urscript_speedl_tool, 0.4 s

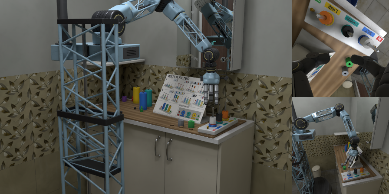R 399 460 2095, 4 100 0, -18 0 -98, 47, tips 0 -36 157, 30 124 157, 0 34 160, -30 125 157. Base. Camera 1493, 0 20 98, 100 0 0

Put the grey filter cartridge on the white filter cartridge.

speedl(in_tool([-0.202, 0.049, 0.085, -0.02, -0.03, 0.97]), a=5)
rq_move(176)
set_thumb([0.000, 0.000, 0.000])
set_index([0.000, 0.000, 0.000])
set_middle([0.000, 0.000, 0.000])
set_ring([0.000, 0.000, 0.000])
set_base([0.000, 0.000, 0.000])
